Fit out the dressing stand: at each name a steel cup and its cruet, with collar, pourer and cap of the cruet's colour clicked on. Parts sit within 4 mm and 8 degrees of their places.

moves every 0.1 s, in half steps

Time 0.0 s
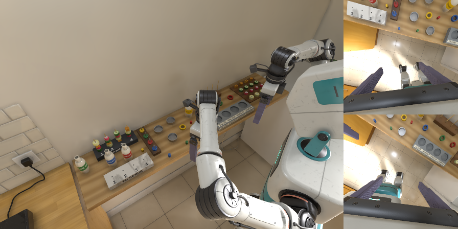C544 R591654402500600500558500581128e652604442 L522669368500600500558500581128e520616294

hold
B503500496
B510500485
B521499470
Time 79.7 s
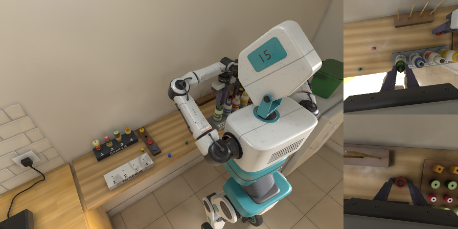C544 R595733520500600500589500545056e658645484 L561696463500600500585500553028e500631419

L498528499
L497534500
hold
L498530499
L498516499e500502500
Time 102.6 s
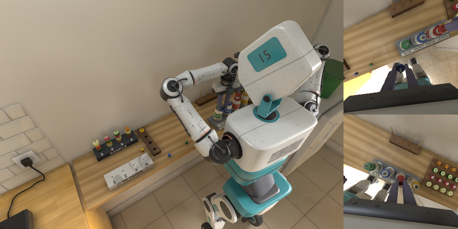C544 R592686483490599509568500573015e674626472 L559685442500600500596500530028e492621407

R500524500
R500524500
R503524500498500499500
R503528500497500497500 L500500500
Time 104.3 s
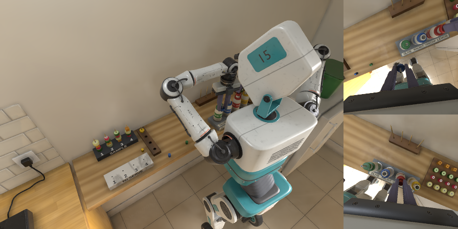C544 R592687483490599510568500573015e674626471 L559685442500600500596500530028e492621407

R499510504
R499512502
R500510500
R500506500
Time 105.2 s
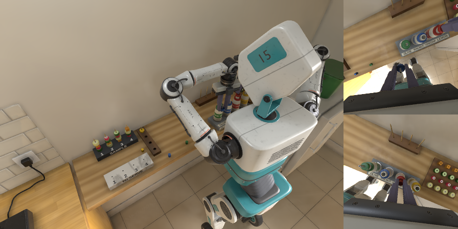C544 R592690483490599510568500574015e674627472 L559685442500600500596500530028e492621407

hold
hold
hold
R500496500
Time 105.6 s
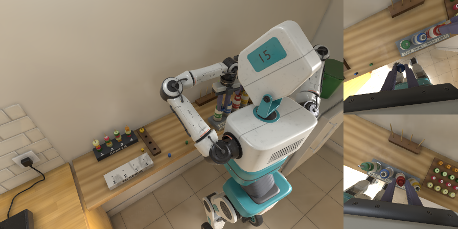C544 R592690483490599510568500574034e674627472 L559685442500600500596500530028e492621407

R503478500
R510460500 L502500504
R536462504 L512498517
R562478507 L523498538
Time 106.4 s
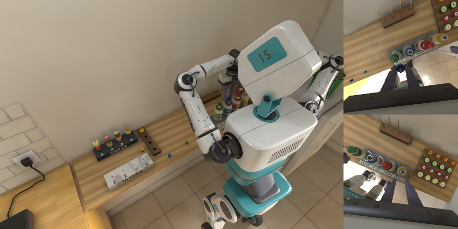C544 R617687486489599510568500574034e694636464 L571685461499600499596501530028e507623418

R556520507 L543512574
R537514505 L534518559
R519508502 L521524538
L510524519
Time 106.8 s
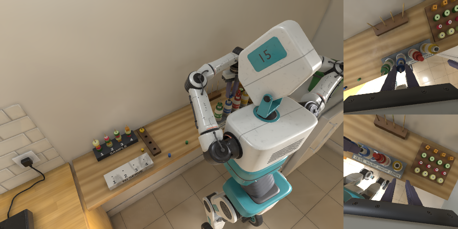C544 R624690487489599510568500574034e700643460 L577689472499600500596501530028e519627425

L502514507
hold
L500502500
hold
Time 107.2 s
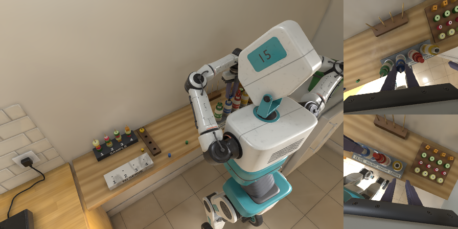C544 R624690487490599510568500574034e700643460 L577691473500600500596500530028e519628426

hold
hold
L501504498
L501510498
L498516499
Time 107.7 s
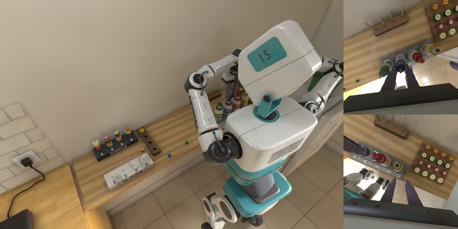C544 R624690487490599510568500574034e700643460 L578692473500600500596500530028e519629426

L498522499
L500522500
L500520500
L500520500
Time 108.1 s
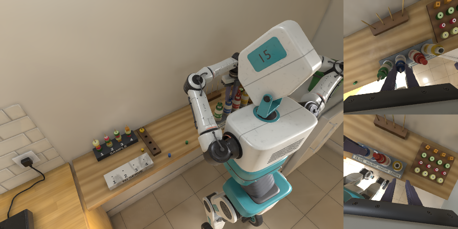C544 R624690487490599510568500574034e700643460 L578696473500600500596500530028e518630426

L498520499497500500500
L498528499e503506503
L497534500
hold
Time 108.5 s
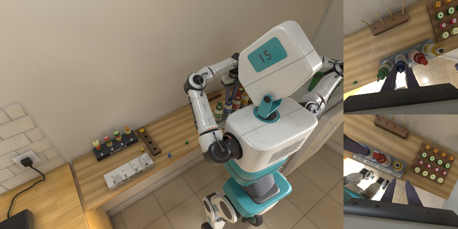C544 R624690487490599510568500574034e700643460 L577697473500600500595500530028e518630426

L498530499
L500516500
L500500500499500502500
L500490500500500500500
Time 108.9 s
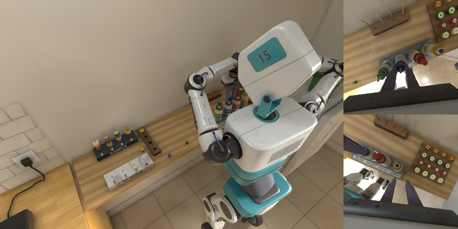C544 R624690487490599510568500574034e700643460 L577696473500600500595500530028e519630426

L501484498
L501486498
hold
hold
L500498500
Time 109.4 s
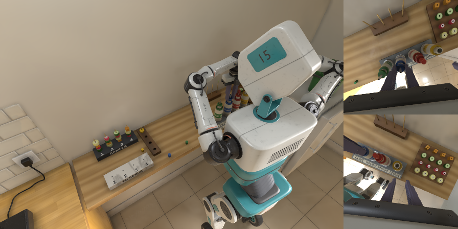C544 R624690487490599510568500574034e700643460 L578694473500600500595500530028e519629426

hold
hold
L499504502
L497510503
L497514503
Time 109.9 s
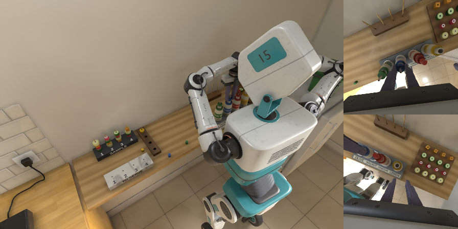C544 R624690487490599510568500574034e700643460 L577696473500600500595500530028e519630426

L499512502
hold
hold
R500500500 L500504500500500500512
hold
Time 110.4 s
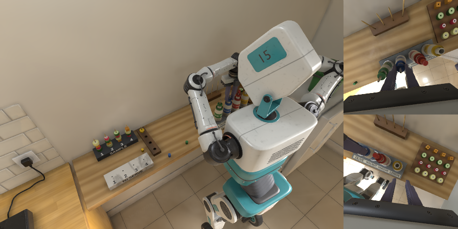C544 R624690487490599510568500574034e700643460 L577696473500600500595500530028e518630426

hold
hold
hold
hold
R491502492500498500500 L500488500
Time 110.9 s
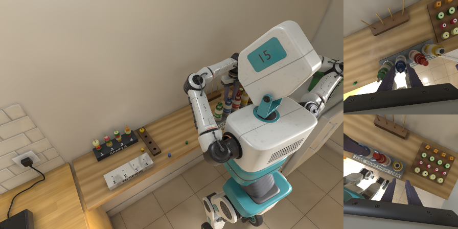C544 R624690487490599510568500574034e700643460 L577697473500600500595500530040e518630426

R472508477500492500500 L498464499
R452514461500486503500 L486448489
R434518448501482506500e473474517 L466442475
R420520439502478507500e461466522 L446454458
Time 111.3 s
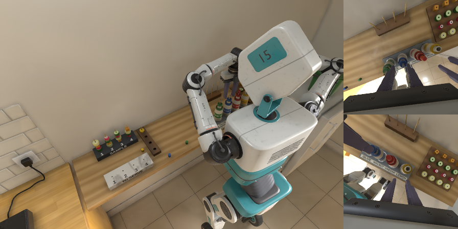C544 R614693479487599509560501580034e696639463 L574687470500600500595500530040e515626423

R416522436502476507500e449466528 L429476444
R414522437501476506500e438466531 L419496435
R413522439499476507500e430466531 L416508436
R412522440499476507500e423468530 L419520435
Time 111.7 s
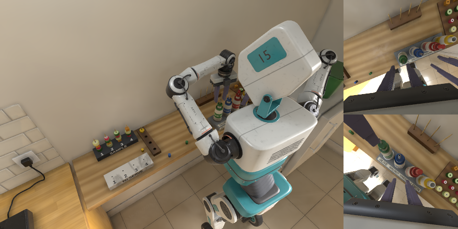C544 R595698465482598507545502589034e682631470 L557685457500600501595499530040e496624412

R412522443499476507500e415472528 L422532438
R409522443501476508500e409478526 L423540439
R408520445501476508500e403482523 L423544439
R410520446501476508500e401488517 L423544439
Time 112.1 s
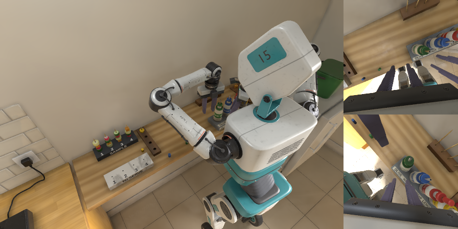C544 R575703452476597504527503596034e661625476 L539693443500600501595500530040e478629398

R407522449501476508500e397494511 L423542439
R406524451499476507500e397500506 L423540439
R406524451501476506500 L423540439
R406524454502476507500 L423542439e457544407
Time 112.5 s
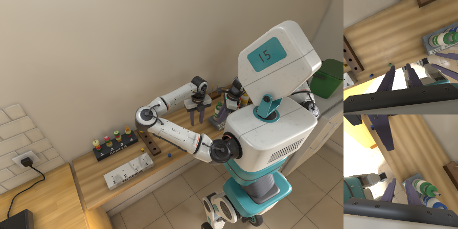C544 R555708441472596500509503600034e637624477 L522702430500600500595499530040e465638380

R405524455501476508500 L423542439e465542398
R405526458501476508500 L423540439
R404524459501478508500 L423540439
R404524459501478508500 L423542439
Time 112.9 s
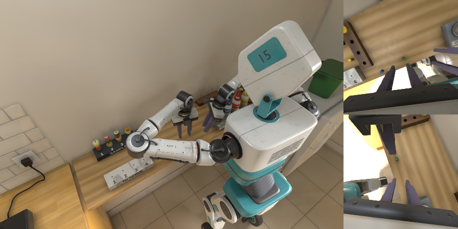C544 R534714431468595495491502600034e616630474 L505711416501600500596499530040e459649356

R403524461502476507500e419532472 L423540439
R409526466502478507500 L428538443
R419526472502482507500 L436538449
R440526482501486506500 L452534463
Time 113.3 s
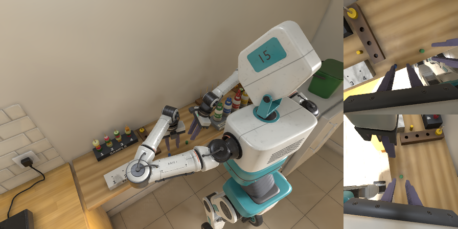C544 R514720422466593490474501597034e599638468 L489720403501600500596499530040e462660333

R465528492502492504500 L473530480
R484522500 L489522491
L497510497
R502502501499500502500
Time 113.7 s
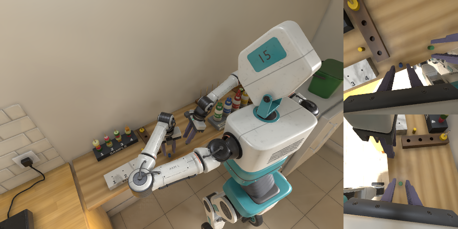C544 R509724421465593489471500596034e595642466 L485725400500600500596500530040e464663328

R502500501
hold
L500500500
hold
R500508500 L500508500500500500494
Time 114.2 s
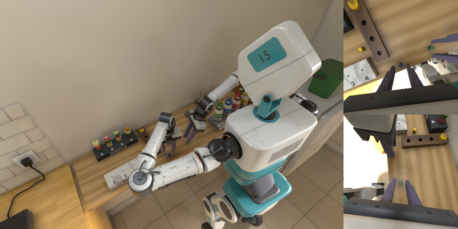C544 R509724421464593489470500596034e596642466 L485725400500600500595500530040e464663328

R502524501 L500524503
R502534501 L500532503
R500530500 L502530501
R500520500 L500520500
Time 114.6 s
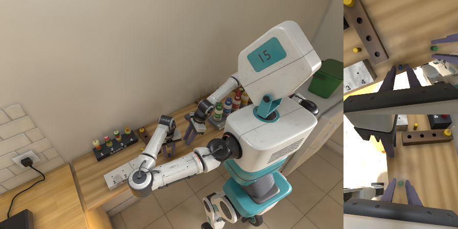C544 R509730421464593489470500596034e595645467 L485731401500600500595500530034e464663329

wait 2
L500500500
hold
R500500500500500500466 L500500500500500500466
hold
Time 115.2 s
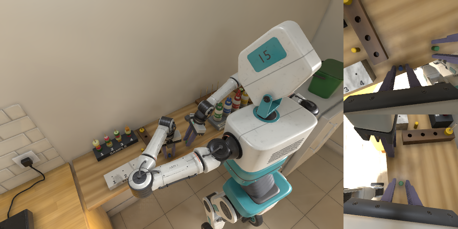C544 R510731421464593489470500596034e595646467 L485732400500600500596500530034e464663328

hold
hold
hold
hold
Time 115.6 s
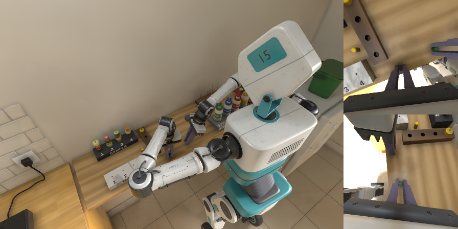C544 R510731421464593489470500596015e595646467 L485732400500600500595500530014e464663328

hold
hold
R503488503 L503488503
R508468506500502500500 L508468506
R522448518500506500500 L520452519
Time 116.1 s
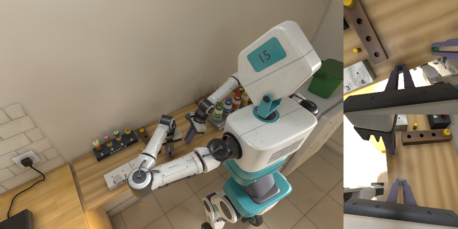C544 R510728422464593489471500596015e596644467 L486729401500600500595500530014e464663329

R543438536501510498500e550452521 L541442539
R559434548501514498500e568448528 L553438552e478456586
R563434552498516499500e578454528 L558436556e484446591
R563434552498516499500 L561436555
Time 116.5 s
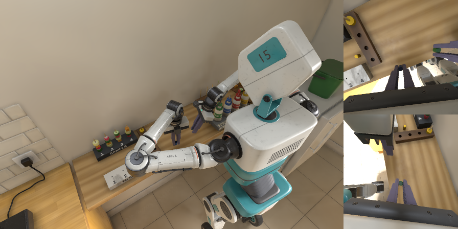C544 R522713432463593493481500598015e610633473 L496715412499600500595501530014e459654347

R564434551501514498500 L561436555
R565432554501516498500 L559436557
R565434554498516499500 L559436557
R563434552498516499500e584474505 L559436557e526444581
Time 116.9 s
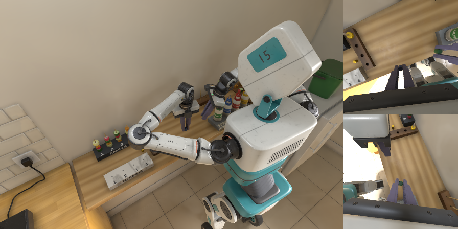C544 R536698443462593497493500600015e629627477 L510701424500600500595500530014e462642368

R563432552501516498500 L559436557e534442575
R564432551501516498500 L556440551
R564434551498516499500 L550446546
R560446550498514499500 L539458540
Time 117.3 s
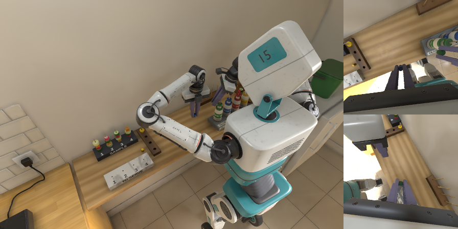C544 R551683455462593502506500600015e648623476 L522687436500600500595500530014e470631383

R556470546501512498500 L528470529
R542494534501510498500e545504496 L516482516
R522516521501508498500e525504498
R508522509 L500500500
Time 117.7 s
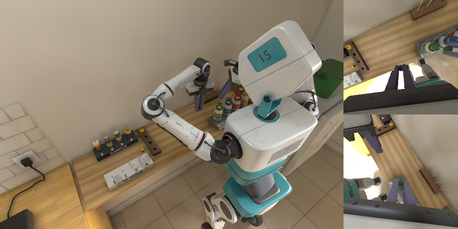C544 R560681462463593505513500599015e658624476 L527683440500600500595500530014e473628388

R503512503
hold
L500500500
hold
hold
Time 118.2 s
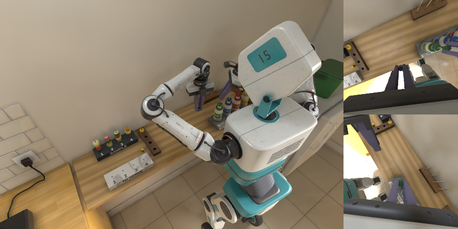C544 R560682463463593505514500599015e658624476 L527683440500600500595500530014e473628388

R499506502
R500510503
R500518500
R501522498
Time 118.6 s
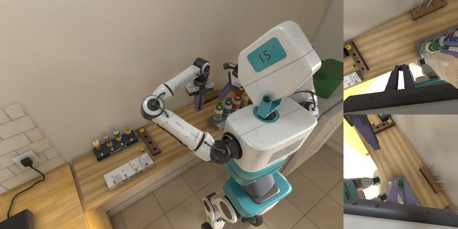C544 R560685463463593505514500599015e658625476 L527683440500600500595500530014e473628388

R500524500
R500524500
R500524500498500499500
R502522501497500497500
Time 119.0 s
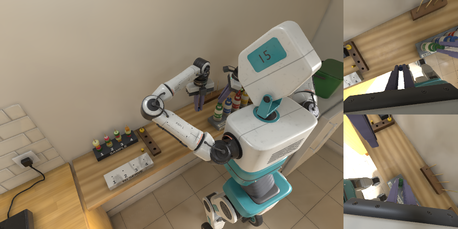C544 R560689463463593505514500599015e658627477 L527682440500600500595500530014e473628388

R504528501
R504534501498500493500
hold
R504530498
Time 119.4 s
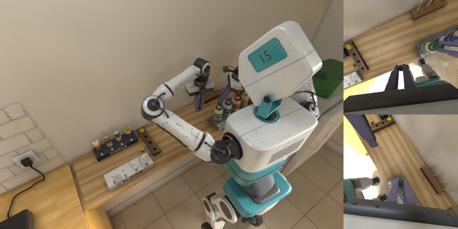C544 R560689463463593505514500599015e658628478 L527683439500600500595500530014e473628388

R504516498500500497500e498496499
R501502498500500500500e503492497
R500492500
R500484500
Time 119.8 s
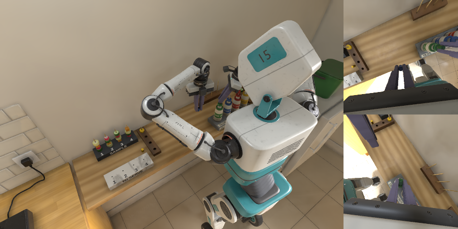C544 R561688463463593505514500599015e659627477 L527683440500600500595500530014e473628388

R498484499
hold
hold
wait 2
R500504500
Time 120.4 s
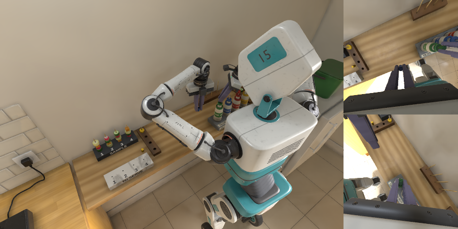C544 R560687463463593505514500599015e658626477 L527683440500600500595500530014e473628388

R500510500
R500512500
R500510500
R500506500
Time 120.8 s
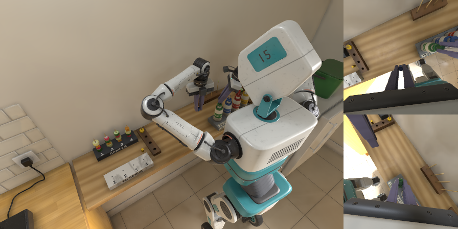C544 R560689463463593505514500599015e658627477 L527683440500600500595500530014e473628388

hold
hold
R500504500500500500512
hold
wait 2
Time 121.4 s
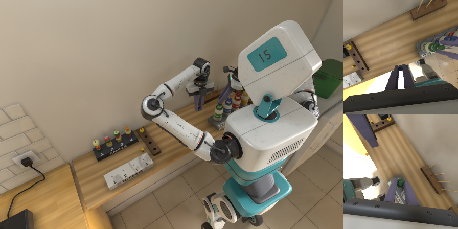C544 R560689463463593505514500599027e659627477 L527683440500600500595500530014e473628388

R500498500
R503480500
R506460502 L503500503
R525454508500508500500 L518498512
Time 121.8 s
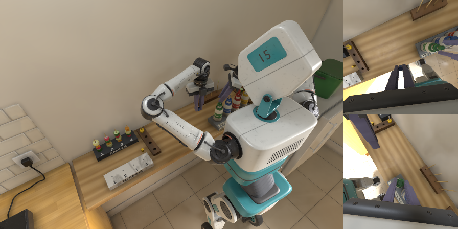C544 R561685463463593505514500599027e659626477 L527683440500600500595500530014e473628388

R551462514498518499500e548488480 L539496525
R576480521500524500500e572500476 L562494538
R590496525500528500500e583516475 L579492549
R595504529500532500500e585526472 L585492554
